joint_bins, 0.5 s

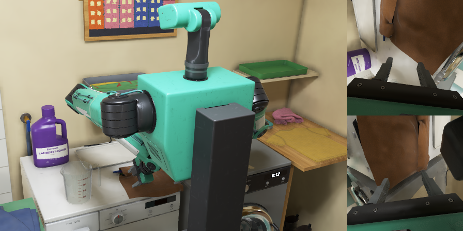R joints 43 39 -109 132 -15 -95 14, 366 -128 69, 73 0 -69, 69 -1 73, 73. L joints 81 1 -137 120 31 -96 53, 404 51 68, 67 16 -72, -73 2 -68, 56. Torso joints 801. Base. Camera -1005 691 991, 80 -47 -38, -49 -87 5

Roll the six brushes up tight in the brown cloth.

149 123 165 116 229 150 109 185 140 164 160 107 168 187 55 129 128 128 128 128
